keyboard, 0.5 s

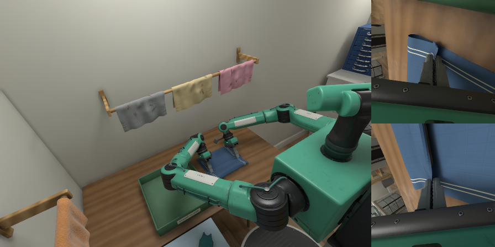R 214 925 830, 30 75 -59, -35 66 66, 2. L 35 928 732, 31 75 -59, -34 67 66, 3. Base. Camera 1730, -8 60 80, 99 13 0

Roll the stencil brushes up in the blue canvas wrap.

R> r3 z12 L> a1 r2 z11
